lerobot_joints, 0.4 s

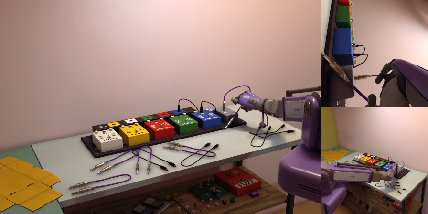R joints 47 70 63 109 -43 -162, 623 -407 101, 73 -50 -46, 68 49 55, 11, tips 18 27 104, 18 69 105, 6 36 87, -8 32 78, -18 32 70. Torso joints 649. Base. Camera -338 1301 797, 61 -72 -34, -77 -64 -2
{"j1.pos": 46.7, "j2.pos": 69.9, "j3.pos": 63.3, "j4.pos": 109.1, "j5.pos": -43.4, "j6.pos": -161.9, "grip.pos": 12, "thumb_x.pos": 17.6, "thumb_y.pos": 26.7, "thumb_z.pos": 103.8, "index_x.pos": 17.7, "index_y.pos": 68.9, "index_z.pos": 104.9, "middle_x.pos": 6.3, "middle_y.pos": 36.3, "middle_z.pos": 86.8, "ring_x.pos": -8.4, "ring_y.pos": 31.7, "ring_z.pos": 78.0, "little_x.pos": -18.0, "little_y.pos": 32.0, "little_z.pos": 70.0, "t1.pos": 649.5, "forward.pos": 0.0, "left.pos": 0.0, "turn_left.pos": 0.0}

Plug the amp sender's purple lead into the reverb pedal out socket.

{"j1.pos": 46.6, "j2.pos": 69.5, "j3.pos": 66.1, "j4.pos": 109.8, "j5.pos": -43.1, "j6.pos": -163.3, "grip.pos": 11, "thumb_x.pos": 17.6, "thumb_y.pos": 27.7, "thumb_z.pos": 103.8, "index_x.pos": 17.6, "index_y.pos": 69.1, "index_z.pos": 105.0, "middle_x.pos": 6.2, "middle_y.pos": 36.3, "middle_z.pos": 86.9, "ring_x.pos": -8.3, "ring_y.pos": 31.5, "ring_z.pos": 76.8, "little_x.pos": -17.7, "little_y.pos": 32.1, "little_z.pos": 70.4, "t1.pos": 649.4, "forward.pos": 0.2, "left.pos": 0.0, "turn_left.pos": 0.0}
